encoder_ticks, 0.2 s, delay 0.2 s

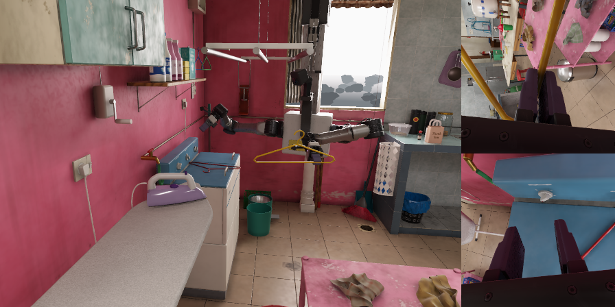R joints 109 114 -78 126 61 -89 68, 295 -643 296, 52 -54 -66, -83 -51 -23, 38. L joints 109 27 -109 114 38 -98 21, 590 133 243, 85 37 -38, -35 -15 -93, 6. Torso joints 241. Base. Camera 2154 280 683, -90 -35 -26, -36 93 1
3291,3345,1155,3483,2738,1039,2823,38,3287,2355,811,3345,2477,929,2282,6,241,0,0,2048

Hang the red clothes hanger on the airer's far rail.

3273,3428,1084,3517,2855,964,2924,38,3286,2355,810,3345,2476,930,2283,0,242,0,0,2048
